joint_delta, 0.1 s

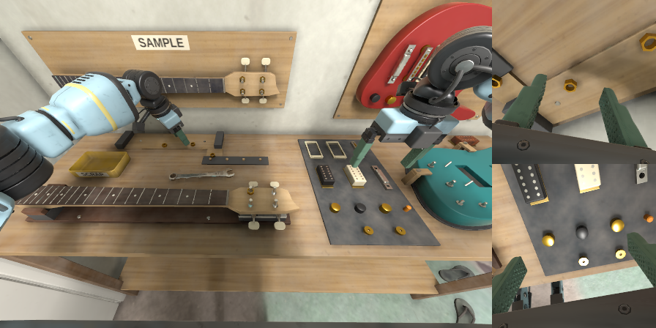R joints 130 58 -89 107 -80 100 50, 479 -309 1016, 0 0 -100, -1 -100 0, 110. L joints 115 28 -85 54 90 -78 -22, 700 239 912, 18 -17 -97, 73 68 1, 58. Torso joints 394. Base. Camera 199 1 1298, 69 0 -72, 1 -100 0

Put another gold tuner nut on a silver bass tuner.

R500500500499500500499499 L496482500474499504491476 B500500500
